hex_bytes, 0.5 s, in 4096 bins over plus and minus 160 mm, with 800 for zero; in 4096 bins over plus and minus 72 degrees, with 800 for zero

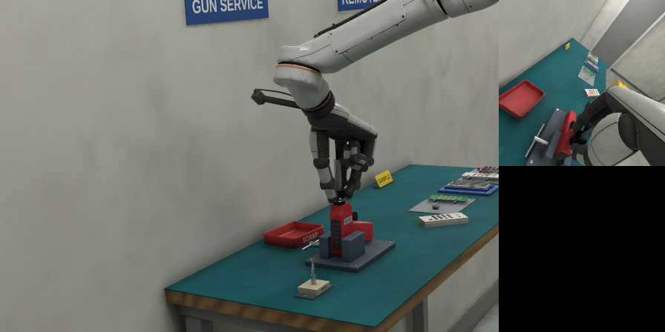R 153 373 1551, 1 100 -1, 64 0 77, 19, tips 21 46 176, 34 86 177, 9 86 177, -14 59 80, -31 59 73. Base. Camera 1305, -1 20 98, 100 7 0

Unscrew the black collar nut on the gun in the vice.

7EB7FE80C80680A228F938097F28018008008008008008007F680F801800800800800800800
